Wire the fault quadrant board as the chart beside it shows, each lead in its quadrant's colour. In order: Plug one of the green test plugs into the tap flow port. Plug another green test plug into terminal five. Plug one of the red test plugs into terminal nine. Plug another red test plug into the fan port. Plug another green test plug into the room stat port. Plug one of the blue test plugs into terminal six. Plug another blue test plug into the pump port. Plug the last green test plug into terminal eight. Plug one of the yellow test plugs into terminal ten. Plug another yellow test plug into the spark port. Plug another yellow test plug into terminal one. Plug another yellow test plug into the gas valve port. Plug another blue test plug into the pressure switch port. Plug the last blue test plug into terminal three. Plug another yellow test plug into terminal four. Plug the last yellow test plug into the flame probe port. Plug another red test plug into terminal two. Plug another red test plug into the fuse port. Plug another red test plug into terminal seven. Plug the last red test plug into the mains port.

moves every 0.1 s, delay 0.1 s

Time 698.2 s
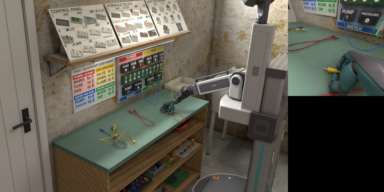C521 R545755803480587454410502544006t517530604i518566605m506536587r491531579l482532570e597702801

R499497500
R499491500
R499488500500497500500
R500488499500494500500r500499500
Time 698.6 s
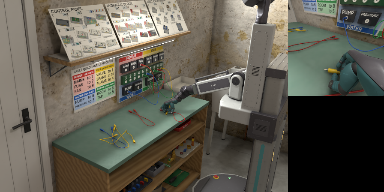C521 R545754803480587454410503544006t517530604i518566605m506536587r491532578l482532570e597701801

R500491497500492500500
R499496495500491500500
R498504496499493500500r500500499
R499510498
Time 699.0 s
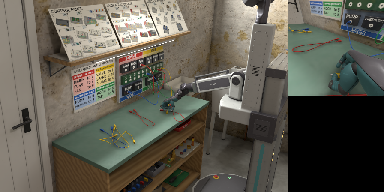C521 R545750801485587453406502534006t517530604i518566605m506536587r491531579l482532570e596698803

R500513500
R500512501
R499508501
hold
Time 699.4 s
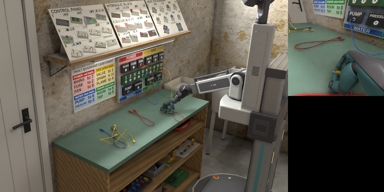C521 R545754801486586451405503531006t517530604i518566605m506536587r491531578l482532570e595702804

hold
hold
R500496501m500501501
R500490501
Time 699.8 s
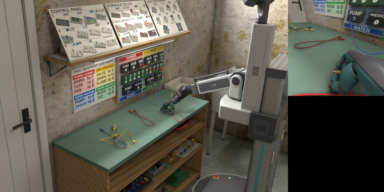C521 R545755801486586452405502531006t517530604i518566605m506536586r492531578l482532570e595702804

R501487503
R503489506500499500500
R505494511
R506500513500499500500
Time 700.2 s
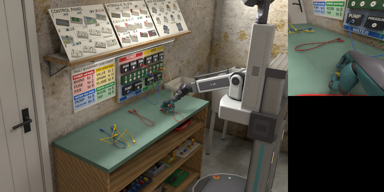C521 R545750802487587452405502531006t517530604i518566605m506537587r492531578l482532570e596698804

R504506509
R501511504
R500513501
R500512501
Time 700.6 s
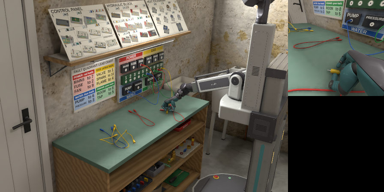C521 R547752805487587452405502530006t517530604i518566605m506537587r492531578l482532570e597700808

R500507501
hold
hold
R498501501500495499500t500501500i500499500
